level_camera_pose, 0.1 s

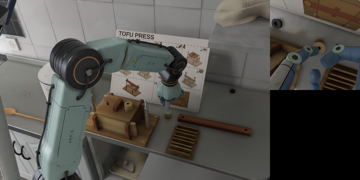R 66 708 775, -6 97 23, 80 19 -57, 9, tips 0 0 146, 17 9 108, -16 9 108. Base. Camera 774, -5 63 78, 100 9 0
R517677444494597523580519443009t500500500i500500500m500500500 B500500500

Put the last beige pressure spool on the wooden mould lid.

R516677444508597524579508439009i500500499
